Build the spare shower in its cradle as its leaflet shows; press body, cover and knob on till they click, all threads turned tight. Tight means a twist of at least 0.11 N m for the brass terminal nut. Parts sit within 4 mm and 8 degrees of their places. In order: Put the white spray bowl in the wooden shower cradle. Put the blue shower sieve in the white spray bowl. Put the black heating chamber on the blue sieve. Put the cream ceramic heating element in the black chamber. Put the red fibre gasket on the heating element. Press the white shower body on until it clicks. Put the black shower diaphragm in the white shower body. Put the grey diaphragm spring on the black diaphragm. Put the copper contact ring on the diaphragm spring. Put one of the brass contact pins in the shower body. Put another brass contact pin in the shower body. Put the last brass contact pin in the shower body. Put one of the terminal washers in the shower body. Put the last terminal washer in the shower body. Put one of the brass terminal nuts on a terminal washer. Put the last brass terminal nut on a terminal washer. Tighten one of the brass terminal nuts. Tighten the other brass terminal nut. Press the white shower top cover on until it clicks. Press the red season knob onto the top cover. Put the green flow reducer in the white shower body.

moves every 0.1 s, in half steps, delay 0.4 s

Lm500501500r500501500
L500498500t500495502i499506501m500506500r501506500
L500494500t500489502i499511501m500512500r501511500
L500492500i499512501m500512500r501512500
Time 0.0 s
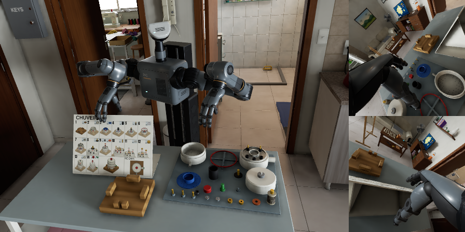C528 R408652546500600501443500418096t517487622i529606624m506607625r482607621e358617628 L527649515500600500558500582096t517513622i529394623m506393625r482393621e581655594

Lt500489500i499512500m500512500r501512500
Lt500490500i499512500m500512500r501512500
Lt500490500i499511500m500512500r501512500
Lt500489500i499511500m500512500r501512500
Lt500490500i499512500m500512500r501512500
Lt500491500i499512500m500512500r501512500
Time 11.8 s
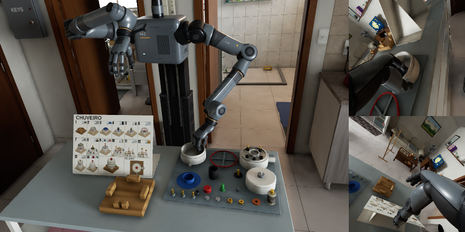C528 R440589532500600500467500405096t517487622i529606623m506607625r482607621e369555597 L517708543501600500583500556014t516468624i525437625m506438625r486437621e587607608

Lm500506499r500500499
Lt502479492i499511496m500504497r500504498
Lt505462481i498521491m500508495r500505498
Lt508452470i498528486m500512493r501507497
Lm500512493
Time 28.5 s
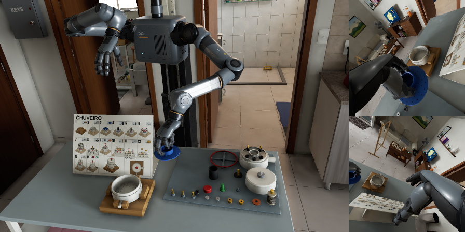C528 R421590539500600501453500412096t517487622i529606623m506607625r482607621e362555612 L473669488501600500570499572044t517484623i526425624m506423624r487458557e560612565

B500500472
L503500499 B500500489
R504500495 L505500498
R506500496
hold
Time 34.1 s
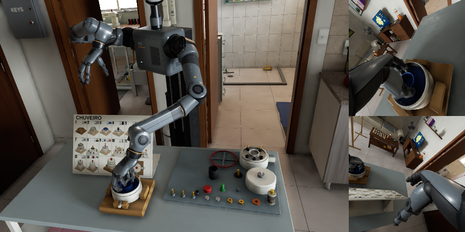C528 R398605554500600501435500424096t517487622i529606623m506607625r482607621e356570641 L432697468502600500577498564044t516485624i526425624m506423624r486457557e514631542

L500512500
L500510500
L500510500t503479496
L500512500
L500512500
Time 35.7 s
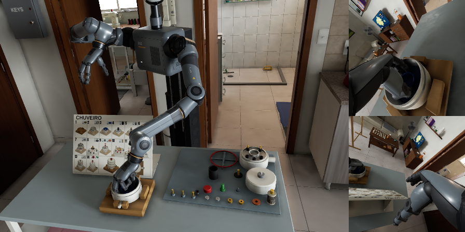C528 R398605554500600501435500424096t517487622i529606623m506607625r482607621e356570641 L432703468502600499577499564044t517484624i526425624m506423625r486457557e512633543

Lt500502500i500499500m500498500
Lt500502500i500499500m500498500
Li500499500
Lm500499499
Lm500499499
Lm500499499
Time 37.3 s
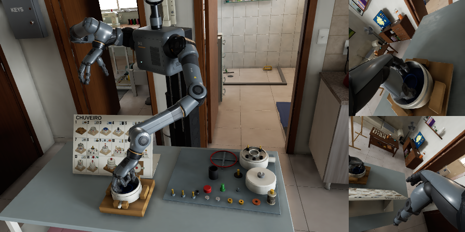C528 R398605554500600501435500424096t517487622i529606623m506607625r482607621e356570641 L432697468502600500576498565053t517488624i527420625m506418624r486457557e514632543

L609498530502474501500r500501505
L607502529502476501500
L605502528501476498500
L607502529501476498500
L609502530502474501500
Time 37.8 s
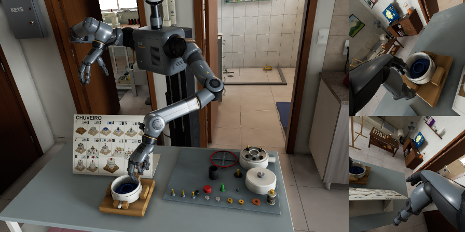C528 R398605554500600501435500424096t517487622i529606623m506607625r482607621e356570641 L452686473502600500565499576054t517489624i527419625m506418624r487459564e534628547

L607504529502474501500e564468555
L607504529500476500500e558468559
L608502527500476500500e552474563
L607502529503476499500e544480566
L605502528503476499500e539484568
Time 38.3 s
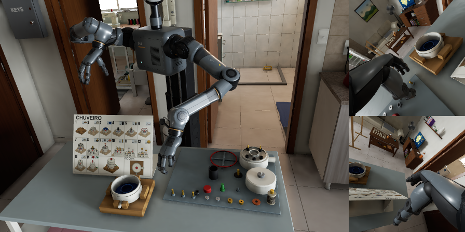C528 R398605554500600501435500424096t517487622i529606623m506607625r482607621e356570641 L481686481501600500545499589054t517488624i527419625m506418624r487459566e556623561

L605502528500476500500e533484568
L603504527500476500500
L596510524501476498500
L570528518501482498500
L541542510
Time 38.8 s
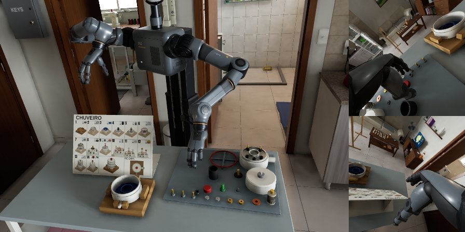C528 R398605554500600501435500424096t517487622i529606623m506607625r482607621e356570641 L510686488500600501524499597054t517488624i527419625m506418624r487459566e570616578

L517542505500496500500
L504530502
L500518500
L500510500
hold
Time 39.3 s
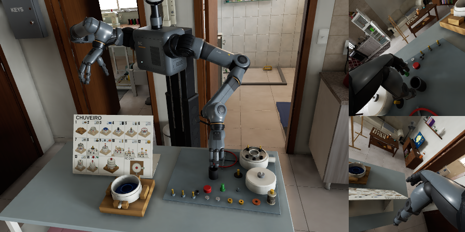C528 R398605554500600501435500424096t517487622i529606623m506607625r482607621e356570641 L530692493500600501510499600054t517488624i527419625m506418624r487459566e574616592

hold
hold
L492512499
L488524497
L493528497
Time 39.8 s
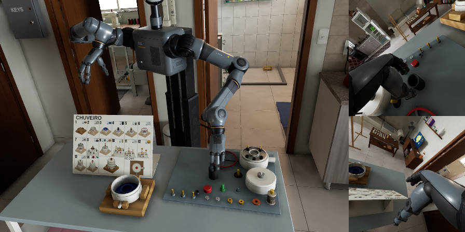C528 R398605554500600501435500424096t517487622i529606623m506607625r482607621e356570641 L530696493500600501509499600054t517488624i527419625m506418624r487459566e573619592

L498530499
L500528500
L499524502
L497514501
hold
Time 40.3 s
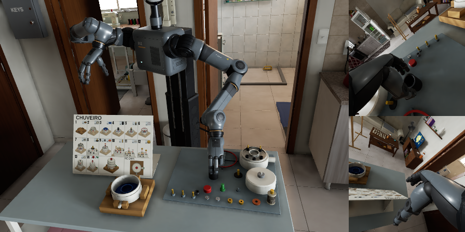C528 R398605554500600501435500424096t517487622i529606623m506607625r482607621e356570641 L528701492500600501509499600054t517488624i527419625m506418624r487459566e571623591

L500500500
Lt500497500i500503500m500503500
Lt500495500i500505500m500505500
Lm500505500
Lt500496500i500505500m500505500
Lt500496500i500505500m500505500
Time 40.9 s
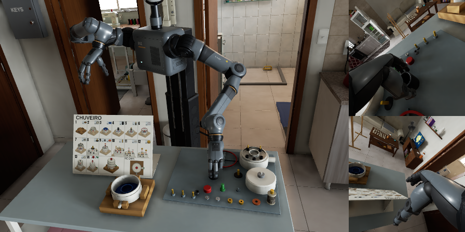C528 R398605554500600501435500424096t517487622i529606623m506607625r482607621e356570641 L528706493500600501509499600054t517488624i527419625m506418624r487459566e569626591

Lt500496500i500505500m500505500
Lt500496500i500505500m500505500
Lt500500499i500501500m500501500
Lt500492499i500503499m500503499r500500499
Lt501484497i500506499m500506498r500500497
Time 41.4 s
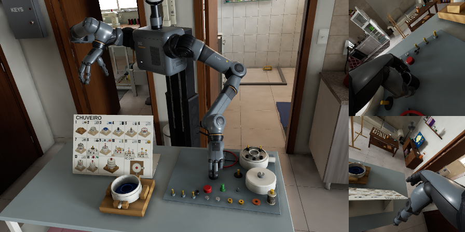C528 R398605554500600501435500424096t517487622i529606623m506607625r482607621e356570641 L528706493500600501509499600040t517482624i526426625m506425625r487459566e569626591

Lt501479496i499509498m500509497
Lr500500497
Lt502480496i499511498m500511497r500500497
Li499510498
Lr500500497
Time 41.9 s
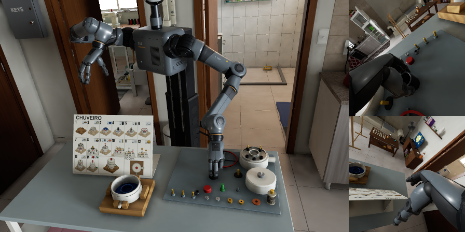C528 R398605554500600501435500424096t517487622i529606623m506607625r482607621e356570641 L528706493500600501509499600036t517480623i526428625m506427625r487459564e569626591

L500496500
L500478500m500510497r500499497
L494458500500502500500
L471448492500506500500e512470481
L443446485500508500500r500499498e504476465
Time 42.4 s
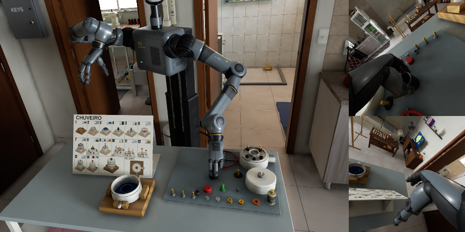C528 R398605554500600501435500424096t517487622i529606623m506607625r482607621e356570641 L528706493500600501509499600036t517480624i526429625m506428624r487459560e569626591

L419458477500512500500
L403474473500516500500
L397480471500516500500
L397480473500516500500
L397478473500516500500
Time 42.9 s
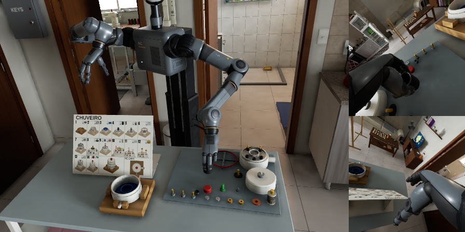C528 R398604554500600500435500424096t517487622i529606623m506607625r482607621e356570640 L519694490500600501513499599036t517480624i526429625m506428624r487458557e571621588

L397478473500516500500
L399480473500516500500
L397480473499518502500
L397480471499518502500
L397480471500516500500
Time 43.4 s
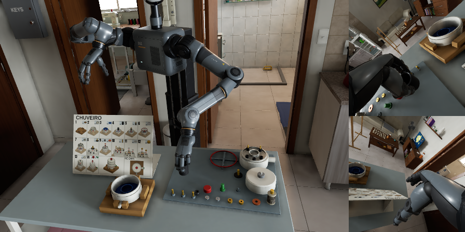C528 R398605554500600501435500424096t517487622i529606623m506607625r482607621e356570641 L491689483501600501528499596036t517480624i526429625m506428624r486457556e562625571

L395478472500516500500
L396478474499516502500
L397478473499516502500
L401482472500516500500
L409492475499514502500
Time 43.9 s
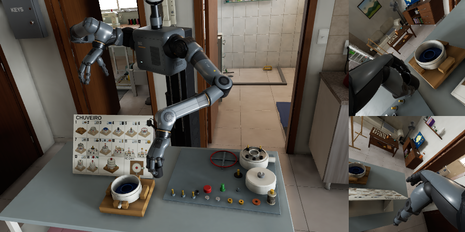C528 R398605554500600501435500424096t517487622i529606623m506607625r482607621e356570640 L463684475501600501543499590036t517480624i526429625m506428624r486457556e546629555

L422510479499512502500
L451532486
L478548495
L496546500
L500532500499502502500
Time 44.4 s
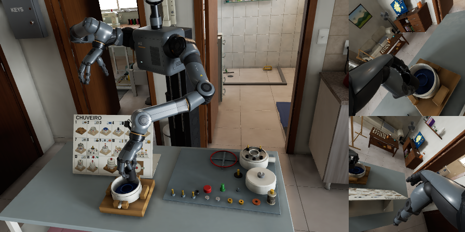C528 R398605554500600501435500424096t517487622i529606623m506607625r482607621e356570641 L436680468501600501555498583036t517480624i526429625m506428624r486457556e523631544

L503518499
L502512501
hold
hold
hold
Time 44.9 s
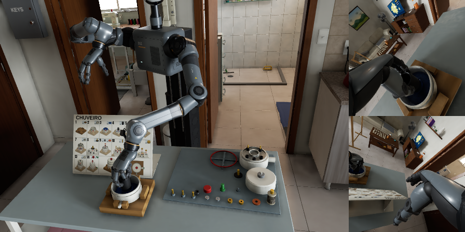C528 R398605554500600501435500424096t517487622i529606623m506607625r482607621e356570641 L432690467500600501558499582036t517480624i526429625m506428624r486457556e514633544

hold
L500504500
L500508500
L499510502
L500510500
L500512500
L500512500
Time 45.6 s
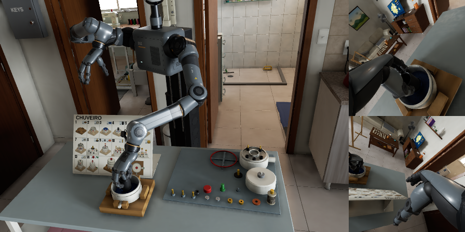C528 R398605554500600501435500424096t517487622i529606623m506607625r482607621e356570641 L432692467500600501558499582036t517480624i526429625m506428624r486457556e514634544

L499512502t503480496
L499510502
L500510500
L500512500
L500510500
